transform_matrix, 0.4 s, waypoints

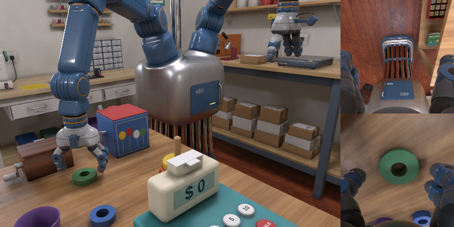R 285 -610 50, 0 -1 -100, 58 82 -1, 87, tips 0 -56 116, 15 54 117, -15 54 117. L 516 -18 317, 0 0 -100, 0 -100 0, 115, tips 0 72 116, 15 -71 117, -15 -71 117. Camera 923 -808 398, -74 60 -32, 64 77 -3
right matrix: -0.818 0.576 -0.004 0.285 0.576 0.817 -0.008 -0.610 -0.001 -0.009 -1.000 0.050; gripper: 0.087; thumb: 0.000 -0.056 0.116; index: 0.015 0.054 0.117; middle: -0.015 0.054 0.117
left matrix: 1.000 0.000 0.000 0.516 0.000 -1.000 0.000 -0.018 0.000 0.000 -1.000 0.317; gripper: 0.115; thumb: 0.000 0.072 0.116; index: 0.015 -0.071 0.117; middle: -0.015 -0.071 0.117

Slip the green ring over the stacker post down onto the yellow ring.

right matrix: -0.818 0.576 -0.004 0.285 0.576 0.818 -0.009 -0.610 -0.002 -0.010 -1.000 0.024; gripper: 0.079; thumb: 0.000 -0.052 0.116; index: 0.015 0.049 0.117; middle: -0.015 0.049 0.117
left matrix: 1.000 0.000 0.000 0.517 0.000 -1.000 0.000 -0.018 0.000 0.000 -1.000 0.317
